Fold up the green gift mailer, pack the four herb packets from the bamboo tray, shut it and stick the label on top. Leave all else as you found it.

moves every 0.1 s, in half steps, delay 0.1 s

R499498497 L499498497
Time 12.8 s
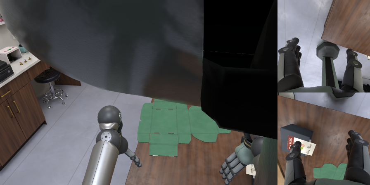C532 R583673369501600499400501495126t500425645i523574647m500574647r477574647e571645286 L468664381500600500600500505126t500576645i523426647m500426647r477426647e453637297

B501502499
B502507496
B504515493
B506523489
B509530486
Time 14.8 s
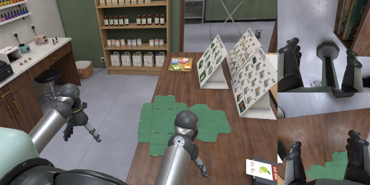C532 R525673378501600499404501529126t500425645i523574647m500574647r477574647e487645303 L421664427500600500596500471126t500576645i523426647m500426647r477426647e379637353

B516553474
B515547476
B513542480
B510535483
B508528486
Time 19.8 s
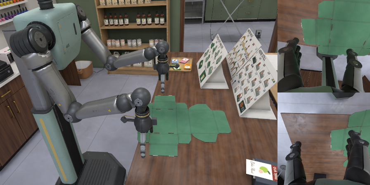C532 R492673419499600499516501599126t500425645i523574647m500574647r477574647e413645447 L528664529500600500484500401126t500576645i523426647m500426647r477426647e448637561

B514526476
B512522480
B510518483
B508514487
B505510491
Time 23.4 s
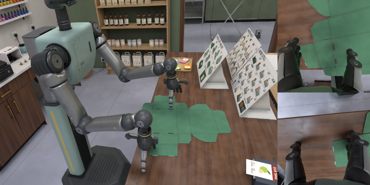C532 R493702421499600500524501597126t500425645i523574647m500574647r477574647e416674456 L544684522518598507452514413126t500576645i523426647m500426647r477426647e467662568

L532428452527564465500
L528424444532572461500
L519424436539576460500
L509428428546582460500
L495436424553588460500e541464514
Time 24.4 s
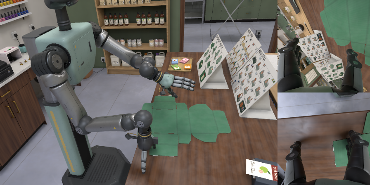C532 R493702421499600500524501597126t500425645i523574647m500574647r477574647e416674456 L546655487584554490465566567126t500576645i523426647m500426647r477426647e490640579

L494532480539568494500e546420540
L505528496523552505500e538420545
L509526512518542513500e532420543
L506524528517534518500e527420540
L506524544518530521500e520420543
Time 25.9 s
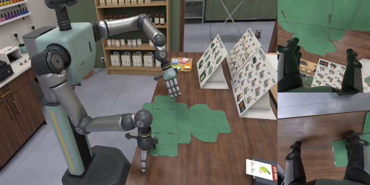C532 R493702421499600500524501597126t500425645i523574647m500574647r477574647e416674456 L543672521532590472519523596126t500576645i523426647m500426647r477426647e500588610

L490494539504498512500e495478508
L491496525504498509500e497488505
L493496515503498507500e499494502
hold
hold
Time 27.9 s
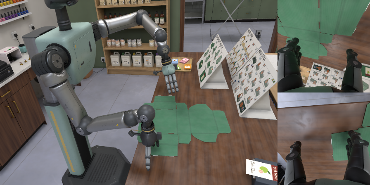C532 R500696421504599489520510598126t500425645i523574647m500574647r477574647e419673453 L541671530523595477515520597126t500576645i523426647m500426647r477426647e498583613

R555450513476490485500e525486475
R562444517473488483500e526484469
R567440525472486480500e529480469 L498498499
R569438533472484478500e531476465
R568438542470482477500e530474462
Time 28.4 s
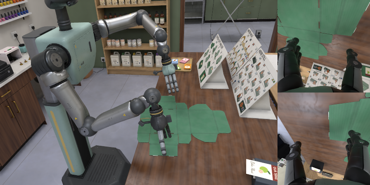C532 R519681427522591466512532594126t500425645i523574647m500574647r477574647e426668444 L541671530523595477515520597126t500576645i523426647m500426647r477426647e499583613

R563440551471480475500e530472460
R557444559472476473500e529468457
R548456563474474474500e526464458
R540466568475472475500e527460456
R535478569480470478500e530456452
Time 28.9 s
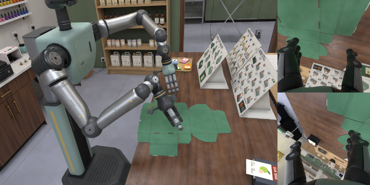C532 R535668443551571452502555583126t500425645i523574647m500574647r477574647e434658432 L541671530523595477515520597126t500576645i523426647m500426647r477426647e499583613

R530488568487468480500e530450452
R528492569495468478500e532440449
R525496565506468483500e534432448
R525500558516468486500e531420446
R520502548523472493500e530414448
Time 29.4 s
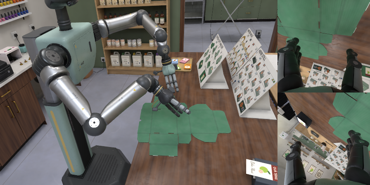C532 R543667461575559469489558581126t500425645i523574647m500574647r477574647e442641418 L541671530523595477515520597126t500576645i523426647m500426647r477426647e499583613

R511504535531478500500e524412454
R502504520532484508500e519412455
R492506505532488513500e510412457
R484508492531494519500e505416461
R476508478530500523500e501416465
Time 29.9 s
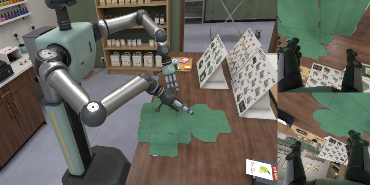C532 R543670465572569496475532591126t500425645i523574647m500574647r477574647e446618406 L541671530523595477515520597126t500576645i523426647m500426647r477426647e499583613

R469510467529506525500e494418468
R463508458527510529500e489424472
R459506453524514529500e485432474
R457504452523518528500e486436482
R455500451523520528500e481446481
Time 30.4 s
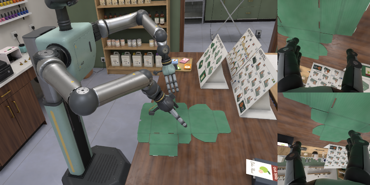C532 R533673454553584507482503598126t500425645i523574647m500574647r477574647e442597398 L541671530523595477515520597126t500576645i523426647m500426647r477426647e499583613

R455496451521522527500e482450484
R455496455517522525500e484456488 Le501502498
R457492459514520523500e483464489
R462492467513518520500e487468494
R468492473513518517500e489474495
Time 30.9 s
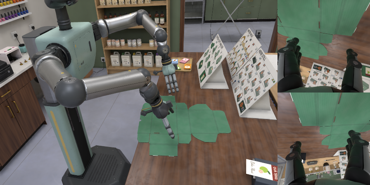C532 R521672442536592513504484599126t500425645i523574647m500574647r477574647e435586393 L541671530523595477515520597126t500576645i523426647m500426647r477426647e499583613

R472492478509514515500e494482499
R477492484505510510500e497482501
R483496489505508508500
R490496496
hold
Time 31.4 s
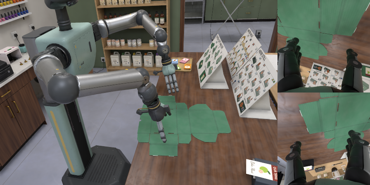C532 R516671438529594516515479597126t500425645i523574647m500574647r477574647e433582392 L541671530523595477515520597126t500576645i523426647m500426647r477426647e499583613

hold
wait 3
R496498502
hold
hold
R498494503 L498496503
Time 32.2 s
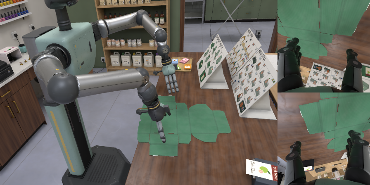C532 R516671438529594516515479597126t500425645i523574647m500574647r477574647e433582392 L541671530523595477515520597126t500576645i523426647m500426647r477426647e499583613

R494484513t500504500i500496500m500496500r500496500 L492488516t500496500i500504500m500504500r500504500
R494476525500498500500t500507500i500493500m500493500r500493500 L489480526498498499500t500493500i500508500m500508500r500508500
R501490524500500496500t500510500i500490500m500490500r500490500 L491490522496496495500t500490500i500510500m500510500r500510500
R512510519502502489500t500510500i500490500m500490500r500490500 L495506511495496492500t500489500i500510500m500510500r500510500
R521522511504502486500t500509500i500490500m500490500r500490500 L500520500495496490500t500491500i500510500m500510500r500510500
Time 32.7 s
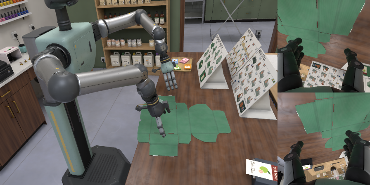C532 R516670443532593517514478597111t500434645i523563647m500563647r477563647e433583392 L540669534526593475513522597112t500566645i523437647m500437647r477437647e496583619

R524526508504502486500t500507500i500489500m500489500r500489500 L501526494493496489500t500492500i500511500m500511500r500511500
R521526508502504485500t500506500i500489500m500489500r500489500 L503526495492496486500t500494500i500511500m500511500r500511500
R521526511502504485500t500506500i500491500m500491500r500491500 L503526495492496486500t500494500i500504500m500504500r500504500
R521524511502504485500t500507499i500496499m500496499r500496499 L502524497492496486500t500493500i500504500m500504500r500504500e499518506
R521524511503504483500t500508499i500497500m500497500r500497500 L502526497492496486500t500492499i500504500m500504500r500504500
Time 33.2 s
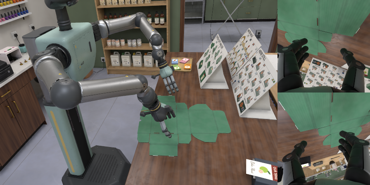C532 R524677445545588518514474595088t500444646i523549647m500549647r477549647e433589392 L541677532538588470512527596090t500556646i523448647m500448647r477448647e495589622

R521526511505504484500t500500499 L501526494492496486500t500501500i500502500m500502500r500502500
R521526511504504486500t500510500i500492500m500492500r500492500e508520503 L501526494494496487500t500490500i500508500m500508500r500508500
R521526511502502485500t500499500i500499500m500499500r500499500 L503526495494496487500t500501500i500501500m500501500r500501500
R521526511502502485500t500503500i500501500m500501500r500501500 L503528495492496486500t500497500
R521528508503502488500 L505528496493496489500t500492500i500503500m500503500r500503500
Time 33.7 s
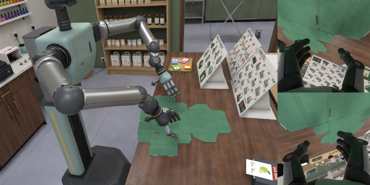C532 R530685448557580519513469594079t500449645i523546647m500546647r477546647e434596393 L543685530550580467512531594081t500551646i523453647m500453647r477453647e494596624

R521528504504502490500 L511528497495498492500t500498500i500499500m500499500r500499500
R522532499 L517534496t500500499
R521534497 L520536498499500497500
R520534498 L521534497
R519532500 L520534498e508514479
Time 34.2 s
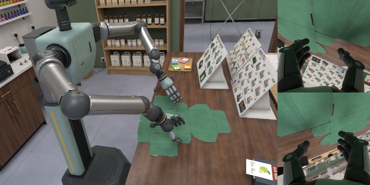C532 R537694448560578519513467594080t500450645i523548647m500548647r477548647e438602396 L548694529553577466513533594079t500549645i523453647m500453647r477453647e495603622

R512518500 L512518500
hold
hold
hold
hold
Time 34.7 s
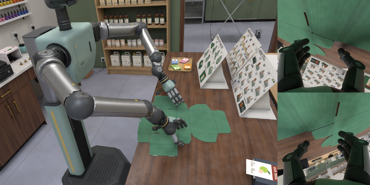C532 R538696448560578519512467594080t500450645i523548647m500548647r477548647e440603397 L549697529553577466513533594080t500550645i523452647m500452647r477452647e495603620

hold
hold
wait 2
R498504499 L498504499
R498514499 L499514497
R496516507 L495516497
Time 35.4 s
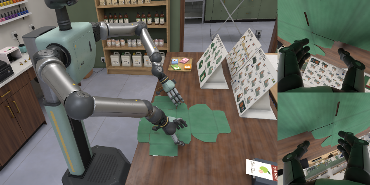C532 R538697448560578519512467594080t500450645i523548647m500548647r477548647e440604397 L550697529554577466513533594080t500550645i523452647m500452647r477452647e495604620

R492510516 L489512498
R489506521 L483508497
R489502521 L479506496
R476504520500502500500 L466504502498504503500t500500501
R456502517500504500500t500501500 L443502512498508503500
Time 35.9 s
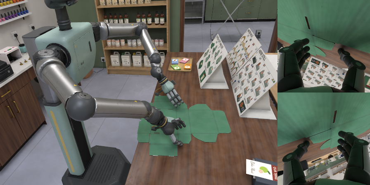C532 R536699452561577519512468594080t500450645i523548647m500548647r477548647e440606398 L547698528554577466514532594079t500549644i523452647m500452647r477452647e495604620

R444502515502506501500 L430502518499512502500
R440502512502508501500 L425502519499514502500
R440502512500508500500 L436502516497512501500t500502500
R442502513500508500500t500499500 L457502513
R442502513502508501500 L474502507t500502500
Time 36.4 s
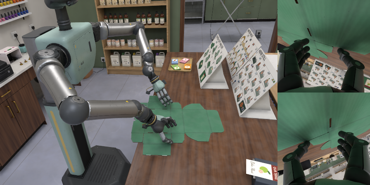C532 R522699456562577514518468593079t500451645i523548647m500548647r477548647e433607393 L531697532550577461523532592079t500549645i523452647m500452647r477452647e489605630

R443504512502508501500
R449504510
R462504507t500498500 Lt500502500
R476504504502502501500
Lt500503500
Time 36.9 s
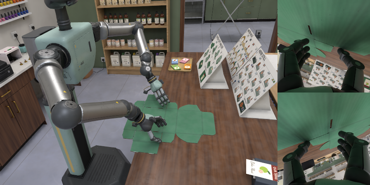C532 R511699458562577512522468592079t500451645i523548647m500548647r477548647e428608391 L529697533550577460523532592079t500549645i523452647m500452647r477452647e489605630

hold
hold
R505478492507496497500t500497500 L486482489500502504500
R518454483513492494500 L471466475501504506500
R523454479521488489500t500499500 L450468455501506506500t500501500
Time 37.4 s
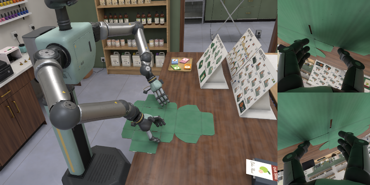C532 R511696457563576515520465591080t500450645i523548647m500548647r477548647e424606389 L527695531548578460524533592081t500551645i523452647m500452647r477452647e490603629

R519468481527484486500t500501500 L433484442501510506500t500499500
R520478479531482484500 L425492435501510506500e534500441
R522480480529480483500 L427494436502510508500
R522480480529480483500 L425494435502512508500
R522480480529482483500 L426496437503510507500
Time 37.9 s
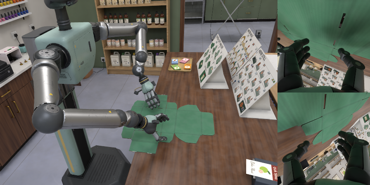C532 R518688453568560543500441581080t500450645i523548647m500548647r477548647e414607385 L509692515539581457530533590080t500550645i523452647m500452647r477452647e498604614

R519482481529482483500 L425496439503510507500e528504414
R519484481529482483500 L424498441501508506500e524506412
R512494484527486484500e515526510 L421510449501504503500e514522412
R505506492525492483500 L422522459501502503500e507532417
R501510494524494484500 L451516477e502520447
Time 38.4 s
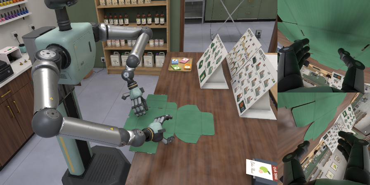C532 R523685448567535566479424561080t500450645i523548647m500548647r477548647e415613387 L488693499533584456534533588080t500550645i523452647m500452647r477452647e503609590

R500512496524494484500
R501512494523494482500
R503514495523494482500
R503514492525496483500
R501514491521496485500
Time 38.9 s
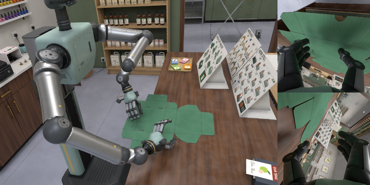C532 R524688446566508575463417542080t500450645i523548647m500548647r477548647e418629394 L484695497532584456534533588080t500550645i523452647m500452647r477452647e503609588

R498510496512498491500
R499500502505500496500
hold
hold
hold
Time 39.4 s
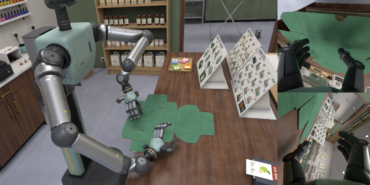C532 R524690444565498576458416534080t500450645i523548647m500548647r477548647e418635397 L484695497532584456534533588080t500550645i523452647m500452647r477452647e503609588

hold
L498500503
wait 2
L498498503
R499498502
hold
R507498507 L499504502
R527498514 L497512501499500497500
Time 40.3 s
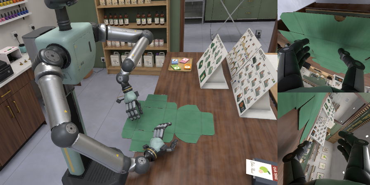C532 R524690444565498576458416534080t500450645i523548647m500548647r477548647e419635398 L484695497532584456534533588080t500550645i523452647m500452647r477452647e503610588

R530498516 L499516502
L499512502
R501498503 L499508502
L497508501
L497508501
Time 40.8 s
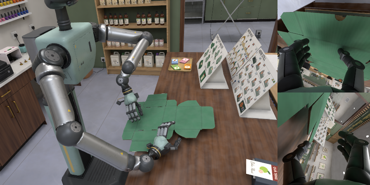C532 R528690446565498576458416534080t500450645i523548647m500548647r477548647e422636400 L484698497533584456535532588080t500550645i523452647m500452647r477452647e502612588

hold
R503500514
R509500534
R516498550 Lt500501500
R517498556
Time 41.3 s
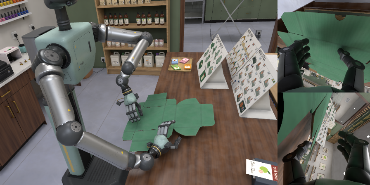C532 R530690451565499576459416535080t500450645i523548647m500548647r477548647e424636401 L484698497534584457535531588079t500549645i523452647m500452647r477452647e502612588

R516498554
R516498554 Lt500501500
R512498541e522508518
R505498522
hold
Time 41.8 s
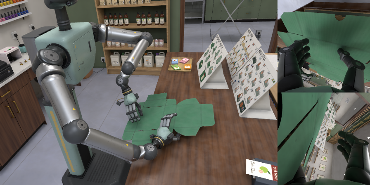C532 R534690463565499576459416535080t500450645i523548647m500548647r477548647e428637403 L484698497534584457535531588079t500549645i523452647m500452647r477452647e502612588

Lt500502500
hold
L499494502
L499476502
L506470499494502494500
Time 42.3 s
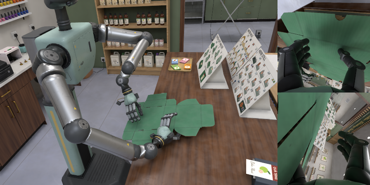C532 R534690463565499576458416534080t500450645i523548647m500548647r477548647e428637404 L484697497533584456535532588080t500550645i523452647m500452647r477452647e503611588

L515480498488504481500t500500501
L523492498485504474500t500499500
L523496498486504477500t500499500e492506540
L523498498488504478500e496498528
L521498497488502478500e506480499
